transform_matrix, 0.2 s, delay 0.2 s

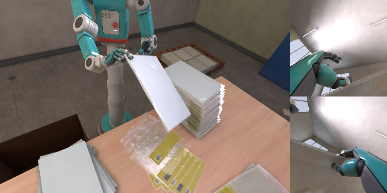R 447 128 1215, 37 92 -9, 3 9 100, 3, tips 9 28 82, 16 41 82, 5 42 82, -7 28 38, -14 27 34. L 333 191 1207, 87 20 44, 48 -23 -85, 41, tips 10 -6 82, 16 -56 83, 4 -56 83, -6 -26 44, -14 -26 39. Camera 933 151 1531, -70 7 -71, 0 100 10
right matrix: -0.928 0.035 0.371 0.447 0.373 0.087 0.924 0.128 0.000 0.996 -0.094 1.215; gripper: 0.003; thumb: 0.009 0.028 0.082; index: 0.016 0.041 0.082; middle: 0.005 0.042 0.082; ring: -0.007 0.028 0.038; little: -0.014 0.027 0.034
left matrix: 0.070 0.481 0.874 0.333 -0.953 -0.227 0.201 0.191 0.295 -0.847 0.443 1.207; gripper: 0.041; thumb: 0.010 -0.006 0.082; index: 0.016 -0.056 0.083; middle: 0.004 -0.056 0.083; ring: -0.006 -0.026 0.044; little: -0.014 -0.026 0.039

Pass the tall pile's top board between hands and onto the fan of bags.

right matrix: -0.928 0.034 0.372 0.447 0.373 0.085 0.924 0.128 0.000 0.996 -0.091 1.215; gripper: 0.000; thumb: 0.013 0.037 0.079; index: 0.015 0.036 0.081; middle: 0.004 0.039 0.081
left matrix: 0.063 0.386 0.920 0.295 -0.989 -0.098 0.109 0.186 0.132 -0.917 0.376 1.223; gripper: 0.045; thumb: 0.010 -0.003 0.082; index: 0.016 -0.058 0.083; middle: 0.004 -0.059 0.083; ring: -0.007 -0.026 0.044; little: -0.014 -0.025 0.039
